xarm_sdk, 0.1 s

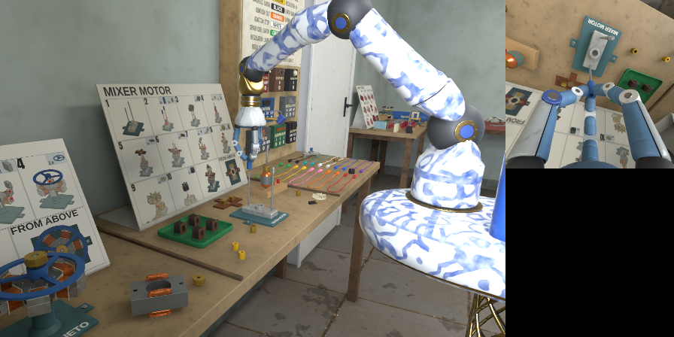R 580 32 181, 0 1 -100, 12 99 0, 9, tips 0 -11 146, 13 7 146, -10 7 146. Base. Camera -8 915 412, 53 -81 -25, -83 -55 3
arm.set_servo_cartesian([579.9, 32.4, 180.5, 179.7, -0.3, 173.3])
arm.set_gripper_position(55)
arm.move_thumb(0.0, -10.6, 146.0)
arm.move_index(12.5, 7.4, 146.0)
arm.move_middle(-10.5, 7.0, 145.9)
base.move(0.0, 0.0, 0.0)

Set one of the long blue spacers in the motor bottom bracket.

arm.set_servo_cartesian([579.9, 32.5, 153.1, 179.7, -0.3, 173.3])
arm.set_gripper_position(0)
arm.move_thumb(0.0, -2.2, 141.9)
arm.move_index(0.9, 1.8, 140.0)
arm.move_middle(-0.7, 2.5, 140.9)
